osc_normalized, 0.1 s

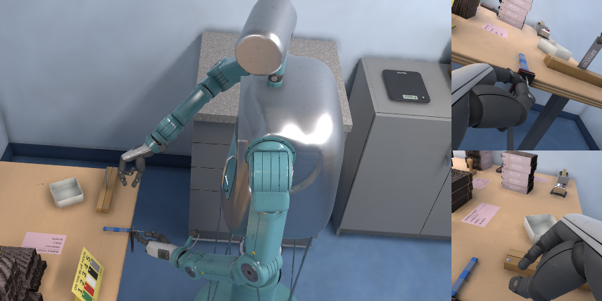R 446 -100 857, 6 54 -84, 99 -11 0, 5, tips 15 33 124, 16 61 125, 7 43 73. L 349 5 731, 23 -88 -41, -97 -25 0, 0, tips 33 -78 95, 29 -110 121, 5 -40 64. Base. Camera 173 1179 2210, -2 -74 -68, -100 -5 7

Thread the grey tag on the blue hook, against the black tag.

[0.084, -0.101, 0.046, 0.000, 0.000, 0.000, 0.90, 0.000, 0.000, 0.000, 0.000, 0.000, 0.000, 0.000, 0.000, 0.000, 0.010, -0.003, -0.004, 0.000, 0.000, 0.000, 1.00, 0.000, 0.000, 0.000, 0.000, 0.000, 0.000, 0.000, 0.000, 0.000, 0.000, 0.000, 0.000]
